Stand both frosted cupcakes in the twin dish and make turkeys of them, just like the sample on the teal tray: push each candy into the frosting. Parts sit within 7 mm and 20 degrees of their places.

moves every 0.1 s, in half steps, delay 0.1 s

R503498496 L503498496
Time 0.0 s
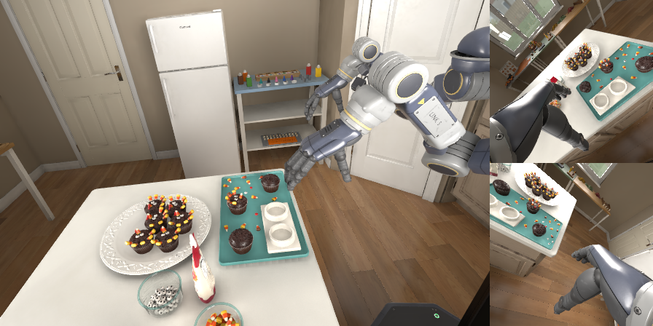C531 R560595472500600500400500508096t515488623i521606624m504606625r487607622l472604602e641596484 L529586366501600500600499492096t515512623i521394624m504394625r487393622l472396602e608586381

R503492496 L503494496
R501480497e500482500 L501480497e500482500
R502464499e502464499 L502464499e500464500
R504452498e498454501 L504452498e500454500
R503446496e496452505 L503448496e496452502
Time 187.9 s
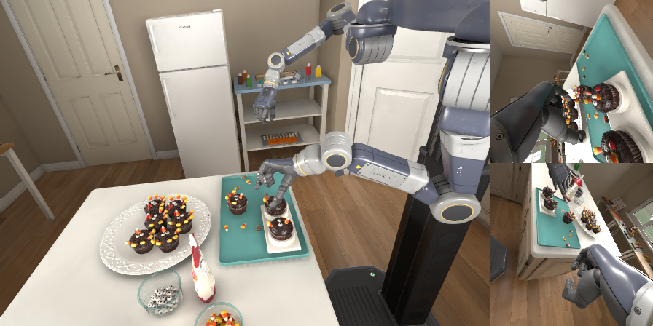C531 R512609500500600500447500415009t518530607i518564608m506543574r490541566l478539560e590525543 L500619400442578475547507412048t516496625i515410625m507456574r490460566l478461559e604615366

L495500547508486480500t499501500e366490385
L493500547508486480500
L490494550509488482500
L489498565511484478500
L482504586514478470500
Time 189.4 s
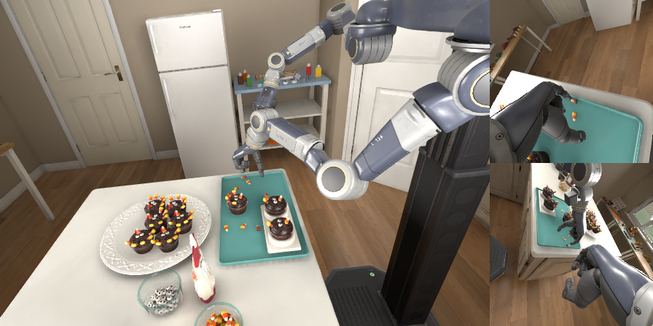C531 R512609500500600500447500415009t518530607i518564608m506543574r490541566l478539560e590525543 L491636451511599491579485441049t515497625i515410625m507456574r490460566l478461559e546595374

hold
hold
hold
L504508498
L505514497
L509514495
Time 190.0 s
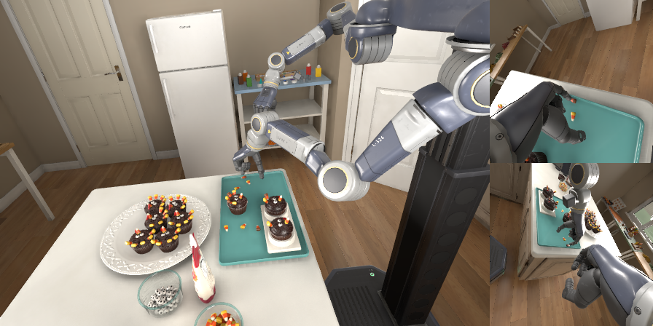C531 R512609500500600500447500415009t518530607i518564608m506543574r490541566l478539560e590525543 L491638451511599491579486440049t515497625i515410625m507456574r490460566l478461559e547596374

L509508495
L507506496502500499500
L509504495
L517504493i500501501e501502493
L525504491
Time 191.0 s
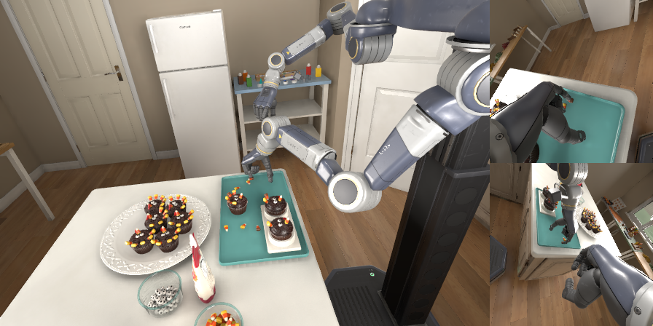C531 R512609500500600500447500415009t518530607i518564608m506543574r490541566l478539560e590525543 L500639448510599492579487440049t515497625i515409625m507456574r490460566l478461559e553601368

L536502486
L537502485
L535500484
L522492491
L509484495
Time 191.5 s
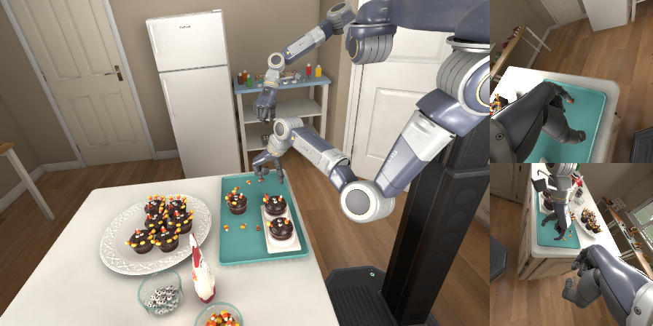C531 R512609500500600500447500415009t518530607i518564608m506543574r490541566l478539560e590525543 L509639445511599492579487440049t515497625i515411625m507456574r490460566l478461559e559605366

L503484496i500499500
hold
hold
hold
L500488500497506504500t500497497i499506490
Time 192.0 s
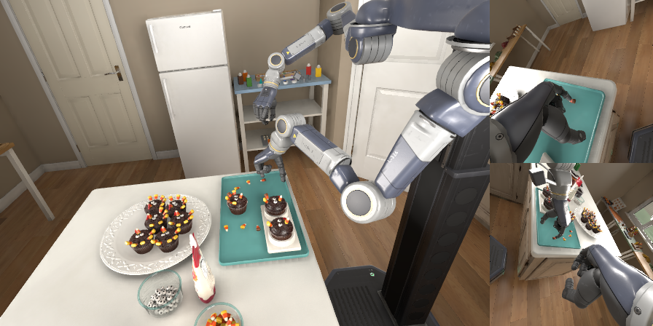C531 R512609500500600500447500415009t518530607i518564608m506543574r490541566l478539560e590525543 L509637445511599492579486440049t515497625i516410625m507456574r490460566l478461559e558605366

L499480503495514507500t501491490i501511482
L498482505491530514500t501488483i501510484
L497492508488544520500t500491485i501509491
L494500510487556527500t500490490i501510497
L493504508488564533500t500490496i501510499e491494478
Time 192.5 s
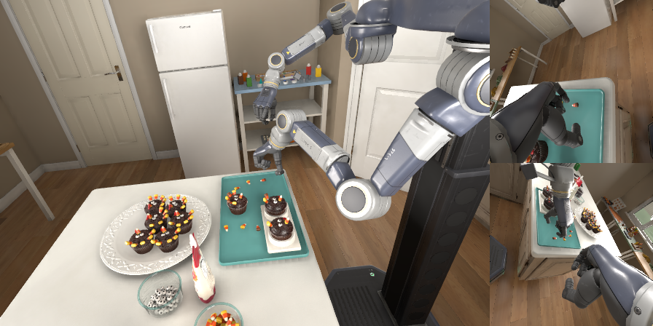C531 R512609500500600500447500415009t518530607i518564608m506543574r490541566l478539560e590525543 L507634447492598482558490419027t516483608i516426608m507456574r490460566l478461559e555603365

L493508508492566536500t501490499i501505500e497498468
L492510506496568536500t501491500i500505500
L493514504501568536500t500500501i500501500
L492514502504566534500t500504500i501503499m500500498r500500498l501500499
L492518502506556529500t500500499i500502500m499500500r500499500l500500501
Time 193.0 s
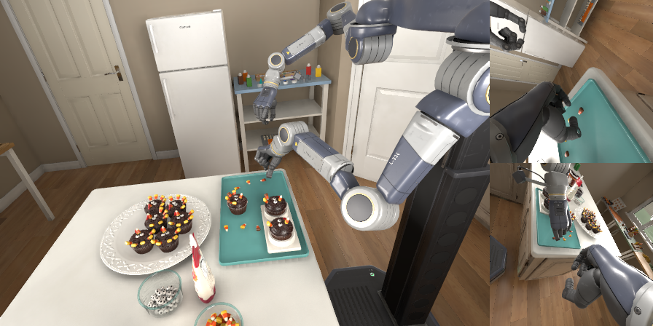C531 R512609500500600500447500415009t518530607i518564608m506543574r490541566l478539560e590525543 L503637449453588497500497400015t517475607i517434607m507456574r490460566l479461559e556603355

L493520499508544523500t500497499r500500501
L497522499506528515500m500500501r500500501
L499522498503514505500t501500500i500501500
L501514497501504502500t501498500i501504499m500500498r500500498l501500498
Lt500501500i500501500m500499500r500500499l501500500
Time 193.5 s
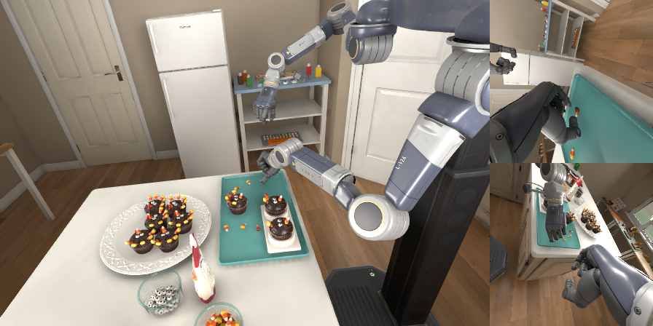C531 R512609500500600500447500415009t518530607i518564608m506543574r490541566l478539560e590525543 L501643450444582513478500403011t518473606i518436608m506457574r490460566l478461560e557603351

L504500498500500500500t500497499i501503499m500500499r500500499l501500499
Lt500498500i500499500m500500501r500500501l500500501
hold
L502498499m500500501
hold
hold
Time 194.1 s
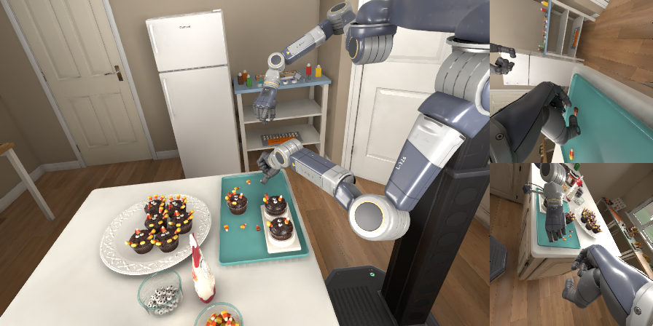C531 R512609500500600500447500415009t518530607i518564608m506543574r490541566l478539560e590525543 L501643450444582513478500403008t518470606i518436607m506456574r490460566l479461560e557603351

L503508501t500496500i500504500
L505516504t500495500
L504512503i500504500
L504504498i501504500
Li501504500
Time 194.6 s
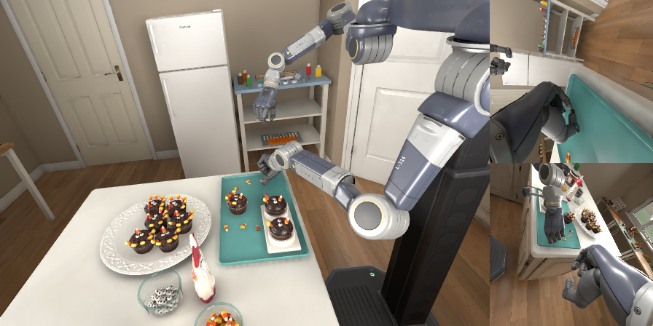C531 R512609500500600500447500415009t518530607i518564608m506543574r490541566l478539560e590525543 L501645451444582513478500403002t518465606i518441608m506456574r490460566l479461560e558603352

Lt500499500i501505500
L502498499t500501499i500501499
Lt500500499m500500498r500500498l500500498
Lt500497498i500502498m500500497r500500497
L501496497i500502500l500500497
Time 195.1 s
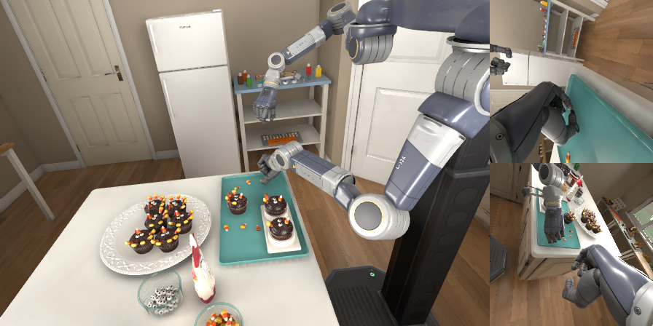C531 R512609500500600500447500415009t518530607i518564608m506543574r490541566l478539560e590525543 L501645451444582513478500403002t517466606i519442607m506456573r490460565l479460558e558603352

L501488497m500500497r500500497
L502482499m500500497l500500498
L504486498r500499498
L504494498l501499498
hold
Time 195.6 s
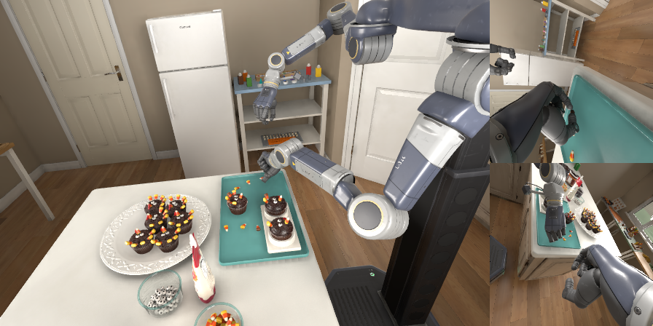C531 R512609500500600500447500415009t518530607i518564608m506543574r490541566l478539560e590525543 L501643451444582513478500403001t517466606i518442608m506456569r490459561l479460555e557603351

hold
L502484495501496497500t501497499i501503498m500500499r500500499
L501466488502490495500
L500454478502478490500
L499452467503466485500
L497452456508454480500
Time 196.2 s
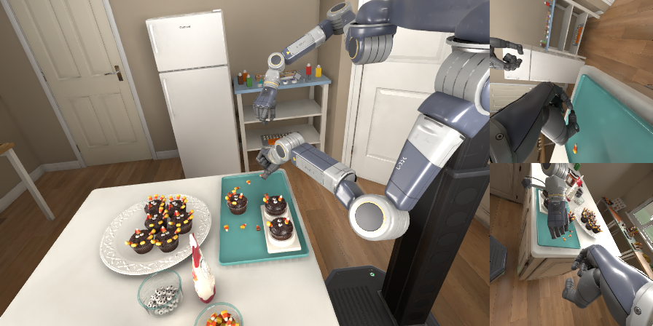C531 R512609500500600500447500415009t518530607i518564608m506543574r490541566l478539560e590525543 L501636448448585507489502401001t518466606i519443608m506456568r490459560l479460555e559604351

L495456448511448478500
L495460444514444479500e531514499
L495466439517442480500
L497472438519440481500
L496476437520440483500
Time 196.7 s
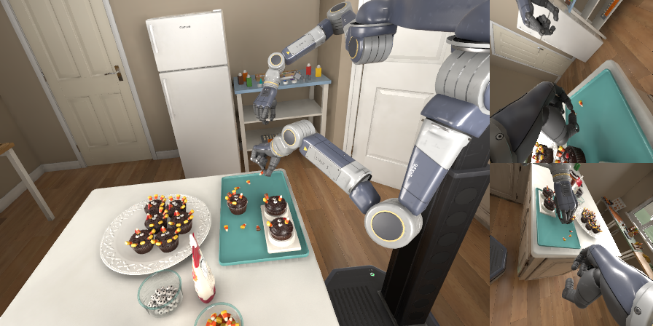C531 R512609500500600500447500415009t518530607i518564608m506543574r490541566l478539560e590525543 L500625433465593497540512409001t518466606i519443608m506456568r490459560l479460555e570609352

L496478437522440486500
L496482437524440490500
L498488436526440493500
L499490433526438498500
L501494434525436500500
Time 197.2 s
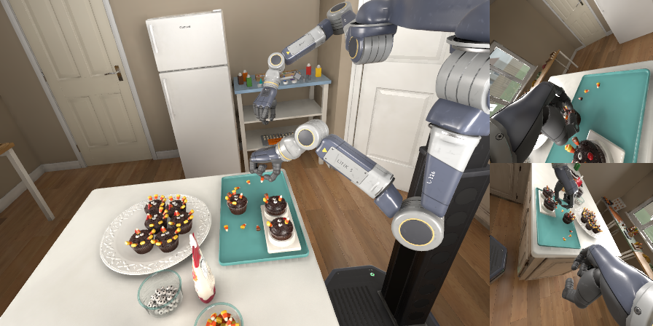C531 R512609500500600500447500415009t518530607i518564608m506543574r490541566l478539560e590525543 L499621416475597502584523450001t518466606i519443608m506456568r490459560l479460555e588614357

L501498434526436502500
L502500436526438507500
L502502436525436509500
L503508437524436512500
L505512436524436515500
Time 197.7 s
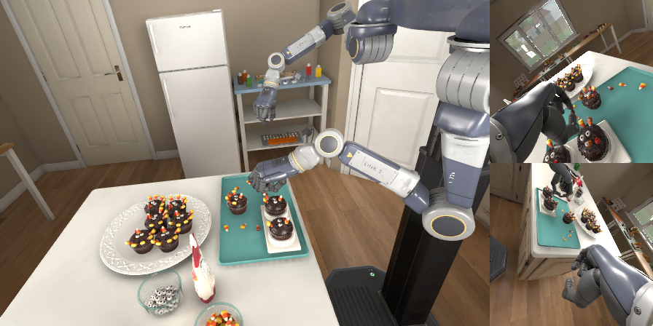C531 R512609500500600500447500415009t518530607i518564608m506543574r490541566l478539560e590525543 L499621399467594509594532513001t518466606i519443608m506456568r490459560l479460555e606614364

L508518442520438517500
L511522447516444517500
L514528457511458512500e534492523
L515530468506474508500
L515526481502488504500
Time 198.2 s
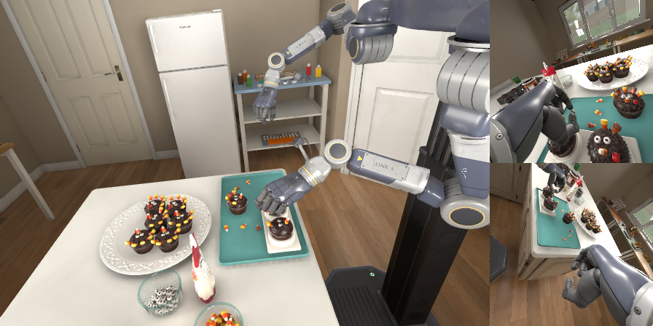C531 R512609500500600500447500415009t518530607i518564608m506543574r490541566l478539560e590525543 L501627385451587503571538559001t518466606i519443608m506456568r490459560l479460555e617612370

L514520488
L508508494
L501498497
hold
hold
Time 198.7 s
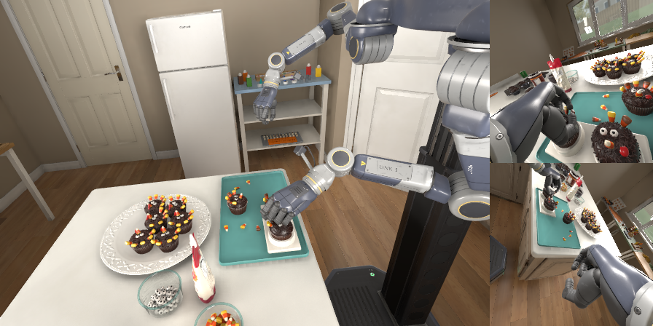C531 R512609500500600500447500415009t518530607i518564608m506543574r490541566l478539560e590525543 L503629383450587501569539561001t518466606i519443608m506456568r490459560l479460555e619611371

L502500499501498502500
hold
L504498498500500500500
hold
hold
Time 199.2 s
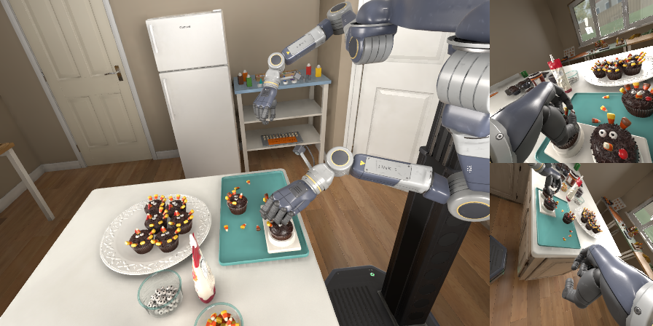C531 R512609500500600500447500415009t518530607i518564608m506543574r490541566l478539560e590525543 L503629383450587501569539562001t518466606i519443608m506456568r490459560l479460555e619611371

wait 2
Lt501498500
Lt500499500i500501500
Lt500501500i500499500
Lt500502500i500497500
Lt500504500i500496500
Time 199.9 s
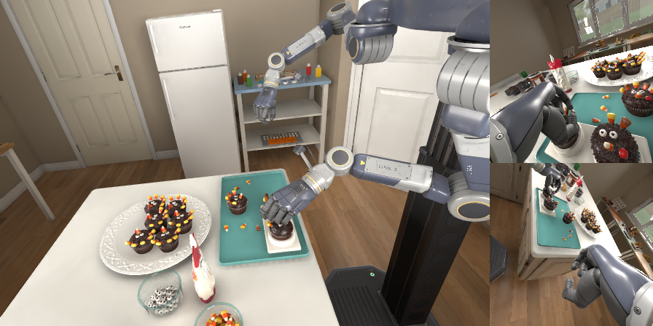C531 R512609500500600500447500415009t518530607i518564608m506543574r490541566l478539560e590525543 L503629383450587501569539562002t518466606i519442608m506456568r490459560l479460555e619611371

Li499494500m500500502r500500502l500500502
Lm500500504l500501503
Lm500500505r499500503l500502503
Lm500500504l500501503
Lr500500502
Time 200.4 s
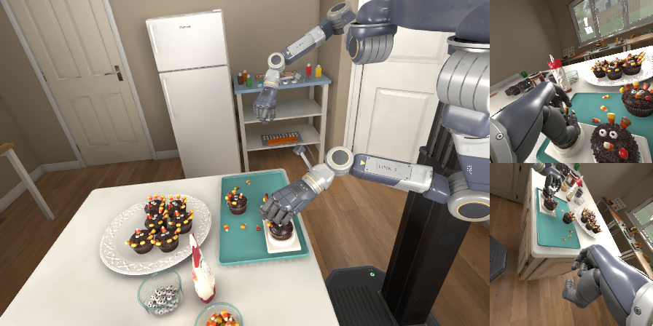C531 R512609500500600500447500415009t518530607i518564608m506543574r490541566l478539560e590525543 L503629383450587501569539562009t518470607i518436608m506456572r490459563l479461557e619611371

Lm500500502r500500502
L504490498r500500502
L504482500l500500501
L504486500
hold
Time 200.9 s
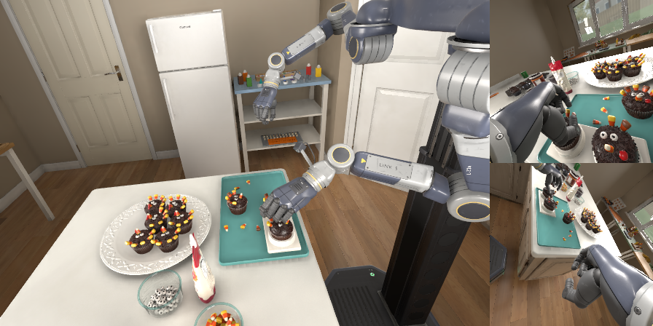C531 R512609500500600500447500415009t518530607i518564608m506543574r490541566l478539560e590525543 L503627383450587501569539562009t518470607i518436608m506457574r490459566l478461560e619611371

hold
hold
L498484501501504497500t499508501i499492500
L494470505500508491500t497516504i497484503
L475474513501520479500t497517510i497477515
L456488519499530469500t498518516i498481517
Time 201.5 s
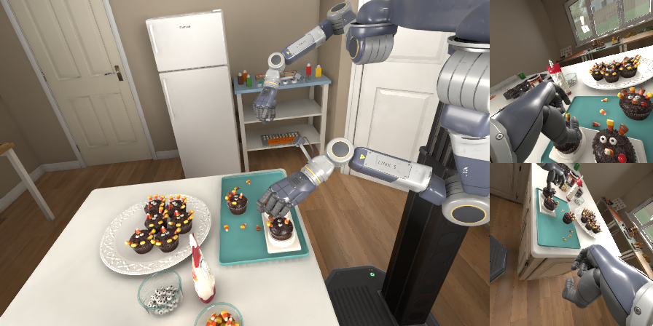C531 R512609500500600500447500415009t518530607i518564608m506543574r490541566l478539560e590525543 L501623385457590505576533556030t516483611i515421614m506457574r490459566l478461560e610613367

L441504524497538461500t502513513e342508427
L434514530495540455500t501508507e331486432
L432520533492540455500t500502502e334464449
L432526533490538455500t499501501
L443534530492530463500t499501500
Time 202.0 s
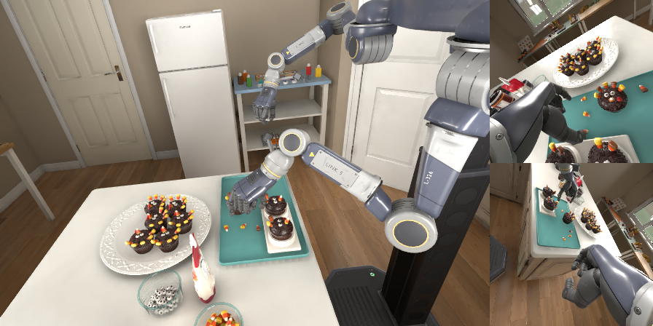C531 R511609500500600500447500415009t518530607i518564608m506543574r490541566l478539560e590525543 L484628393499600506597499524048t516496625i515410626m506457574r490459566l478461560e568608352

L459540521492522472500
L477540512496512484500
L493532504499506494500
L502520499
L503508496
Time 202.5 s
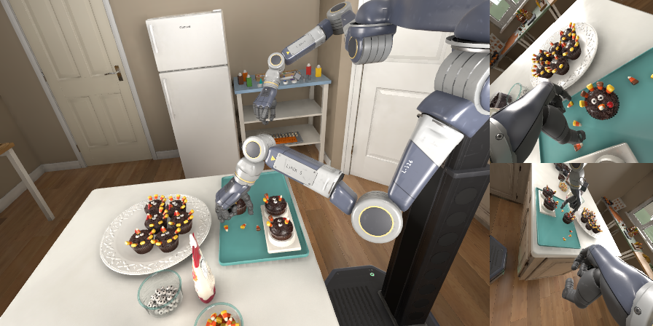C531 R512609500500600500447500415009t518530607i518564608m506543574r490541566l478539560e590525543 L479637396514599502598485513049t515497624i515410626m506457574r490459566l478461560e558603352

hold
hold
hold
L502508499
L504514498
L505512497
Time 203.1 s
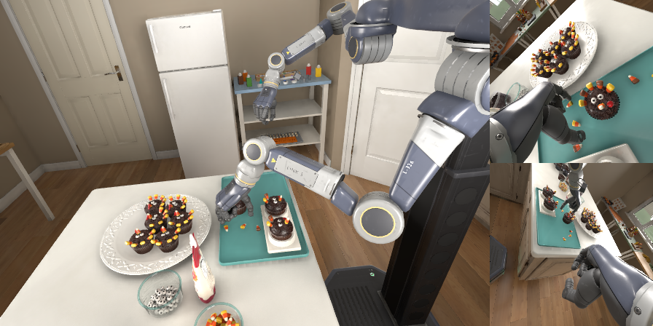C531 R512609500500600500447500415009t518530607i518564608m506543574r490541566l478539560e590525543 L478639396514599502598486513049t515497624i515410626m506457574r490459566l478461560e559604352

L507504492
L512500485
L518500479
L521500475
L524498472
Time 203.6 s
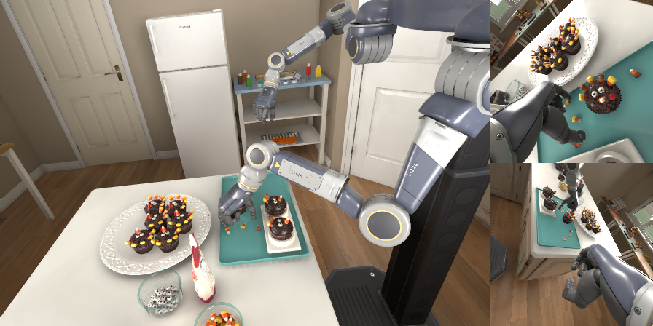C531 R512609500500600500447500415009t518530607i518564608m506543574r490541566l478539560e590525543 L481640393514599502598486513049t515497624i515410626m506457574r490459566l478461560e563606351

L524498472
L524498472
L524500472
L522498473
L514492484
